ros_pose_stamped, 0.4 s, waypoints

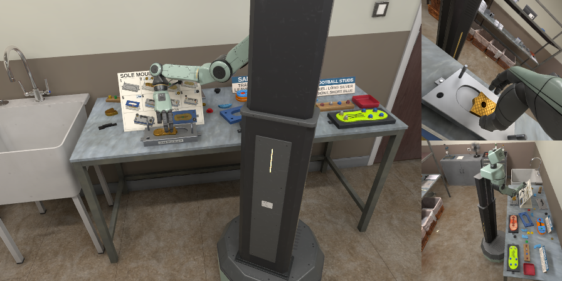R -15 550 74, -2 0 -100, -85 -53 2, 70, tips 20 11 149, 31 101 150, 8 100 150, -13 48 79. Base. Camera -1052 -175 825, 74 36 -57, 41 -91 -4
pose: {position: {x: -0.0147, y: 0.5499, z: 0.0744}, orientation: {x: 0.875, y: -0.483, z: -0.009, w: 0.005}}
gripper: {position: 0.0702}
thumb: {thumb_x: 0.0196, thumb_y: 0.0114, thumb_z: 0.1486}
index: {index_x: 0.0306, index_y: 0.1010, index_z: 0.1499}
middle: {middle_x: 0.0082, middle_y: 0.1004, middle_z: 0.1499}
ring: {ring_x: -0.0134, ring_y: 0.0484, ring_z: 0.0794}
base: {forward: 0.0000, left: 0.0000, turn_left: 0.000}

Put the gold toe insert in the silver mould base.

pose: {position: {x: 0.0379, y: 0.5841, z: 0.1787}, orientation: {x: 0.748, y: -0.664, z: -0.014, w: 0.008}}
gripper: {position: 0.0767}
thumb: {thumb_x: 0.0196, thumb_y: 0.0084, thumb_z: 0.1486}
index: {index_x: 0.0306, index_y: 0.1041, index_z: 0.1499}
middle: {middle_x: 0.0082, middle_y: 0.1044, middle_z: 0.1499}
ring: {ring_x: -0.0134, ring_y: 0.0484, ring_z: 0.0795}
